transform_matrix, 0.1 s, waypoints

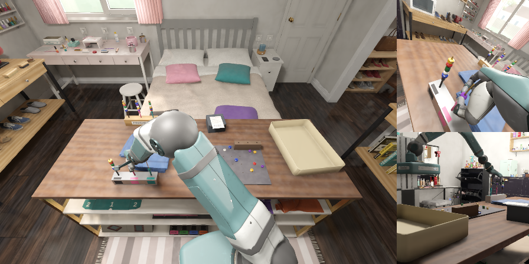R 507 428 953, -9 24 -97, 94 35 0, 4, tips 18 33 107, 19 58 108, 7 45 64. Base. Head -8 47. Camera -7 162 1680, 69 -10 -72, -14 -99 0
matrix: -0.342 0.935 -0.093 0.507 0.904 0.355 0.239 0.428 0.256 -0.002 -0.967 0.953; gripper: 0.004; thumb: 0.018 0.033 0.107; index: 0.019 0.058 0.108; middle: 0.007 0.045 0.064
base: 0.000 0.000 0.000
head: -0.140 0.812

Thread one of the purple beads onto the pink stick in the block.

matrix: -0.339 0.937 -0.088 0.507 0.905 0.350 0.244 0.427 0.259 0.003 -0.966 0.935; gripper: 0.000; thumb: 0.018 0.035 0.105; index: 0.019 0.054 0.106; middle: 0.007 0.045 0.065
head: -0.135 0.814
